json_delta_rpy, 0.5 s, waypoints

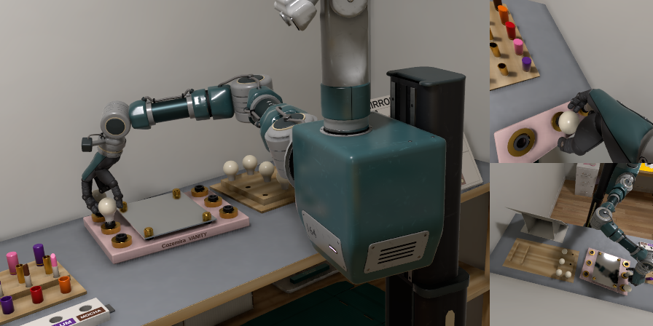R 364 -642 97, -18 18 -97, 68 -69 -25, 58, tips 15 10 124, 24 83 126, 6 84 125, -10 40 64, -22 39 59. Base. Camera 510 845 677, -31 -90 -32, -94 34 -7

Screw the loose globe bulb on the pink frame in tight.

{"arm": {"position": {"x": -0.4, "y": 0.2, "z": 0.3}, "rotation": {"roll": 0.2, "pitch": -0.1, "yaw": 61.8}, "thumb": {"thumb_x": 0.0, "thumb_y": -0.5, "thumb_z": 0.2}, "index": {"index_x": 0.0, "index_y": 0.5, "index_z": 0.2}, "middle": {"middle_x": 0.0, "middle_y": 0.1, "middle_z": 0.0}, "ring": {"ring_x": 0.0, "ring_y": 0.0, "ring_z": 1.3}, "little": {"little_x": 0.5, "little_y": 0.9, "little_z": -0.8}}, "base": {"forward": -0.1, "left": 0.0, "turn_left": 0.0}}
